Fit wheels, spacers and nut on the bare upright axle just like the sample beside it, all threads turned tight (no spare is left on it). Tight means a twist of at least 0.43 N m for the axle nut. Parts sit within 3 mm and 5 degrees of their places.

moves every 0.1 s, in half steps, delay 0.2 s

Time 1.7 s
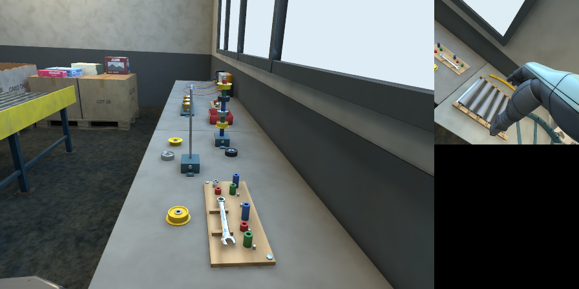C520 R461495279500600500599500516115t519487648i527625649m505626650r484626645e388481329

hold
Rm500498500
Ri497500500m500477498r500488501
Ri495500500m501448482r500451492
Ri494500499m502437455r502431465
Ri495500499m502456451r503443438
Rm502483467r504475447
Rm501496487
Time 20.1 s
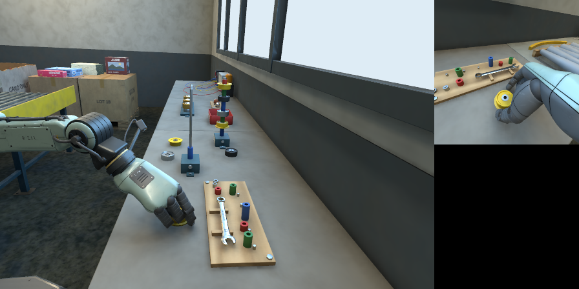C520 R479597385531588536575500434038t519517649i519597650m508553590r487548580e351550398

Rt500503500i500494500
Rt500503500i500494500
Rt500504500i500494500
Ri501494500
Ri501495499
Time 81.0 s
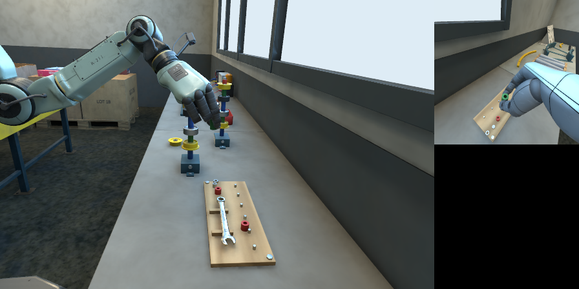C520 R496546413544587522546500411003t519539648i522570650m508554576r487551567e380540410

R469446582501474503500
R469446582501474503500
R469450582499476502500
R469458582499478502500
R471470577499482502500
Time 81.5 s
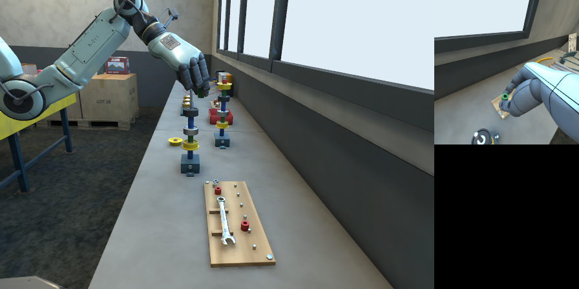C520 R487531436536588531566500425003t520539648i521570650m508554576r487551567e382539416

R477490560502488501500
R485502539502494501500
R493504519
hold
hold
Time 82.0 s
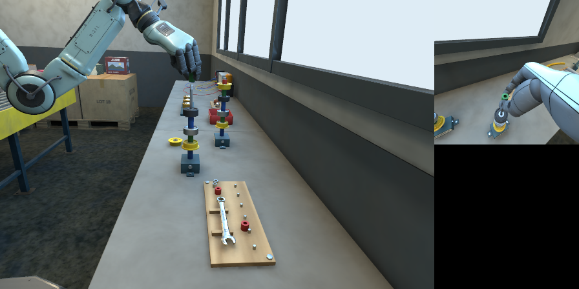C520 R480525454531588535575500434003t520539648i521570650m508554576r487551567e382537423

hold
R500504500
R501508498
R501510498
R498510499
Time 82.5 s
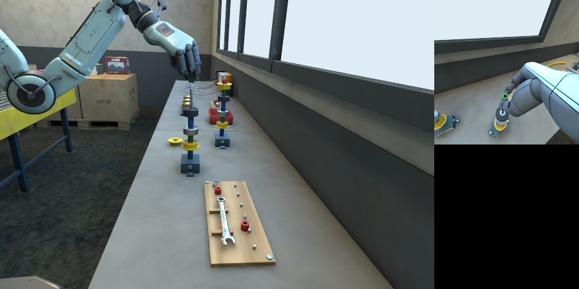C520 R479526454531588536576500434003t520539648i521570650m508554576r487551567e382537423

R498510499
R500510500
R500508500
hold
hold
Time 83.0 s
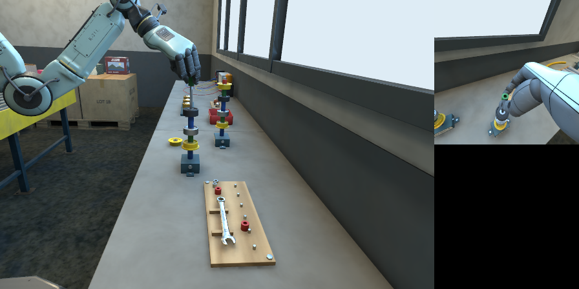C520 R479528454530588536576500435003t520539648i521570650m508554576r487551567e380538422

R500518500
R500538500
R500554500
R500562500
R500554500
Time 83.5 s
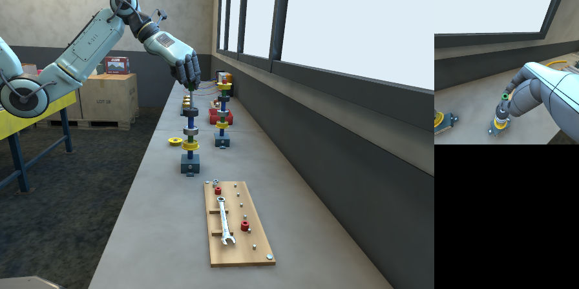C520 R479533454530588536576500434003t520539648i521570650m508554576r487551567e378540421

R500538500
R500518500
R500504500
hold
hold
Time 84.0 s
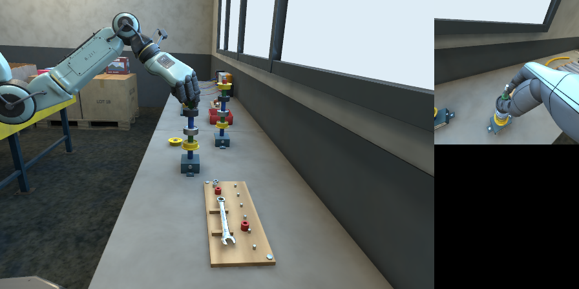C520 R479545454530588536576500434003t520539648i521570650m508554576r487551567e372543418

R500502500t501505499i501494499
R500504500t499500500i500499500
Rt500499500i500501500
hold
Rt501500500i500501500
Rt501499500i500501500
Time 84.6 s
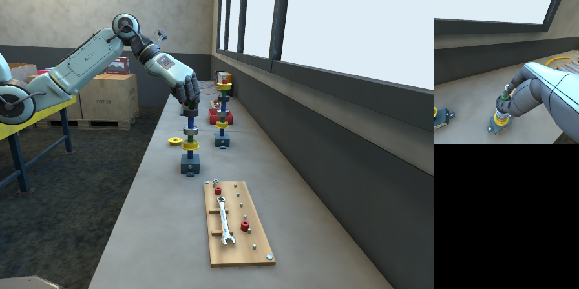C520 R479546454531588536576500434006t519538649i521571650m508554576r487551567e371543418

Rt500495500i499505500m500500501r500500501
Rt500492500i499510499m500498504r500498506
Rt500494500m500499509
Rt500498500i499505500m500501506r500499507
Rm500500503r500499506
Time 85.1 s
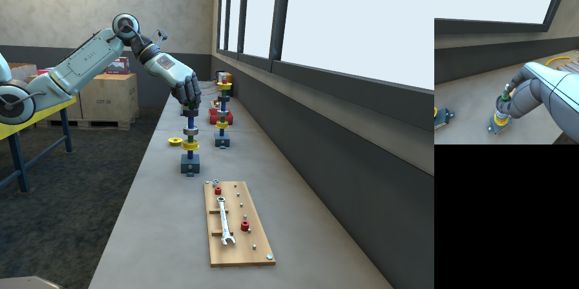C520 R479546454531588536576500434013t519533649i521577650m508553578r487551569e371543418

R494492493t500497500i499503500m499500503r500499505
R482476485t500493500i500506500r500499503
R461478490501508498500t500490500i500509500m500500503
R435496508503520497500t500489500i500510500m500500503r500500501
R423520529503526497500t500489500i499510500
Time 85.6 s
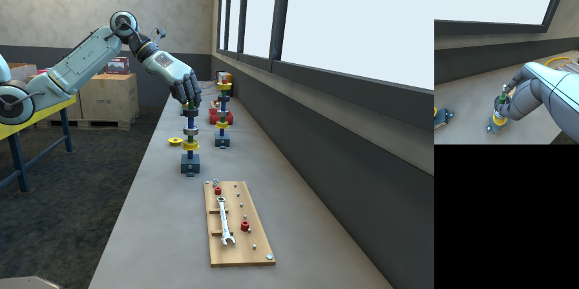C520 R478543453531588536576500435022t519528649i520585650m508552586r487548579e371543418

R425538546501526496500t500489500i500511500m500500502
R437550560501522498500t500489500i500511500
R456560567501514503500t500489500i500511500
R473564571499506504500t500489500i500510500
R489564575499500504500t500493500
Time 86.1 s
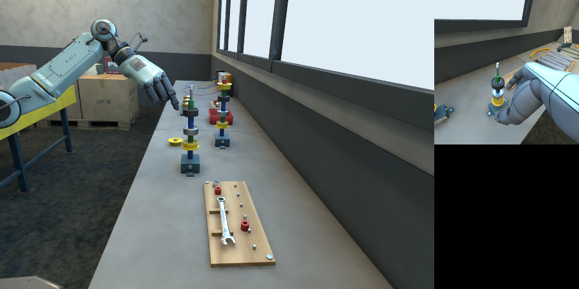C520 R460549461541586530560499420048t519510649i520603650m508552589r487548580e359547419

R496562578499494504500
R499562577499490504500
R500562575499486502500
R501560575502482501500
R501558575501480503500
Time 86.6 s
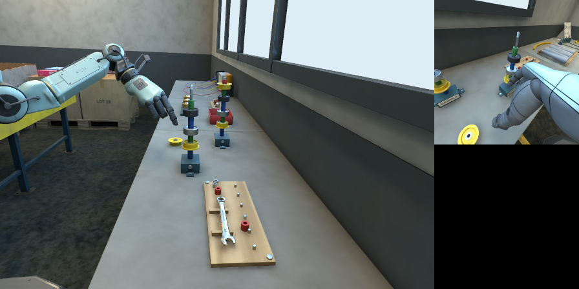C520 R456567482538588528560500420064t519500649i520612650m508552590r487548580e359545426

R502556574499480502500
R503548561500482500500
R501534543502486501500
R502518524502490501500
R501506509
